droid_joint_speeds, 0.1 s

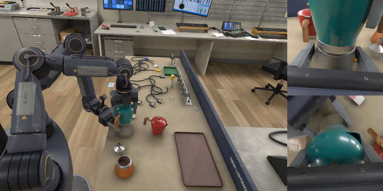R joints 106 -69 89 92 50 84 80, 443 -50 114, 0 0 -100, 99 -13 0, 86. L joints -13 52 -9 126 126 71 -4, 443 -49 41, 47 -88 -11, -88 -47 0, 80. Torso joints 423. Base. Camera 198 -618 638, 43 71 -56, 87 -49 5

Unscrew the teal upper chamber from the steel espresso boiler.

[0.01, 0.01, 0.00, -0.01, -0.02, 0.02, 0.00, 0.32, 0.00, 0.00, 0.00, 0.00, 0.00, 0.00, 0.00, 0.35, 0.000, 0.000, 0.000, 0.00]
